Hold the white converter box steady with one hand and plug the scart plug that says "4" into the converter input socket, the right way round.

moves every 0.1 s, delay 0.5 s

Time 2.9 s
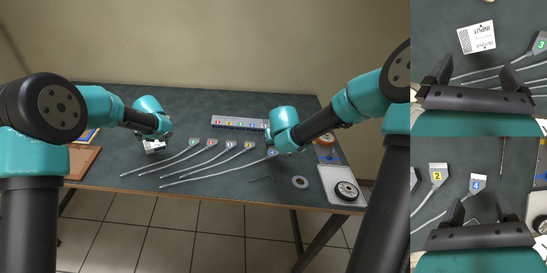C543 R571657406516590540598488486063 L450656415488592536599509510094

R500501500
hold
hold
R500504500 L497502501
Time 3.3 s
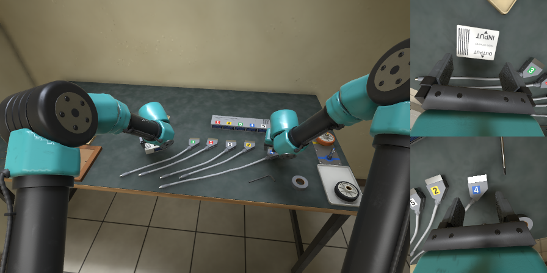C543 R572664408513592537594500467063 L451663418485591538593500536094

R500508500 L495506501
R500511501 L494510503
R500512503 L495512504
R501513504 L496514505
R502513504 L497514506
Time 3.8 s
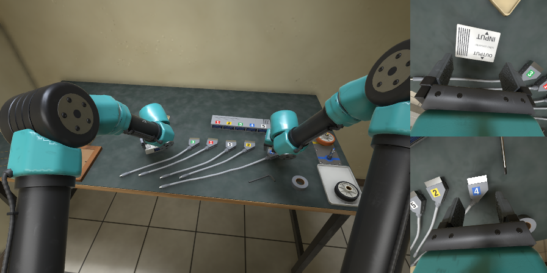C543 R572664408513592537594500467063 L451663418486592538593500536094

R502512505 L498514506
R501512505 L498514505
R501510504 L498511504
R501507503 L498507504
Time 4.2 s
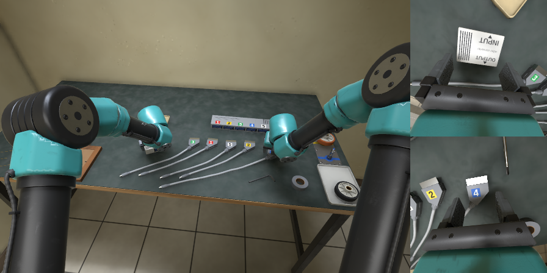C543 R572669409513592537594500467063 L448668420486592537593500536094

hold
hold
hold
R500500500500500500472 L500501500500501500485
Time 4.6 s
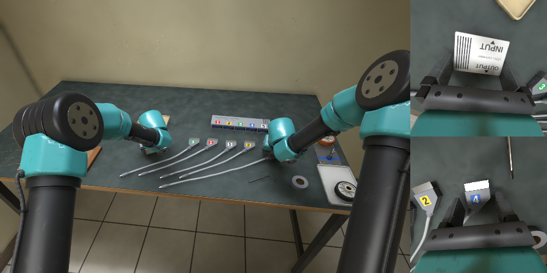C543 R573674411513592537594500467063 L447674422486592537593500536094

hold
hold
hold
hold
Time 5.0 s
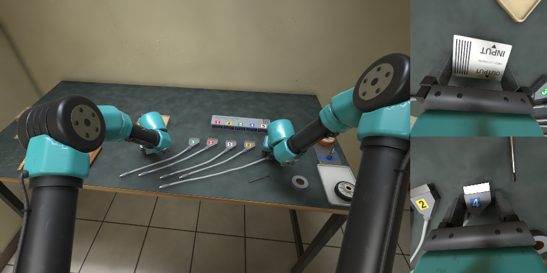C543 R573675411513592537594500467063 L447675423486592538593500536094

hold
hold
hold
R497487501 L500495500500503500500
